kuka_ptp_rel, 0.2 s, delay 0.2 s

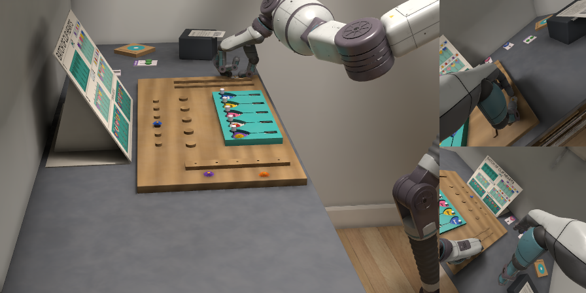R joints 26 143 -35 123 -22 7 153, 537 -546 283, 0 0 -100, 100 0 0, 119, tips 21 -14 152, 30 130 154, 6 130 155. L joints 90 -11 -92 89 25 -78 71, 533 -444 20, 5 -3 -100, -84 54 -6, 7, tips 24 -37 133, 27 -74 136, 9 -54 85. Torso joints 442. Camera 1542 1374 696, -43 -81 -40, -88 47 0

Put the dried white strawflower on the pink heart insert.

R: PTP_REL {A1 -0.06, A2 0.01, A3 0.04, A4 -0.02, A5 0.01, A6 -0.01, A7 0.02}
L: PTP_REL {A1 0.84, A2 0.24, A3 1.33, A4 -0.27, A5 1.20, A6 -0.83, A7 -0.94}
L: GRIP(0.0)
L: SET_middle({middle_x 0.0, middle_y -0.5, middle_z -1.1})
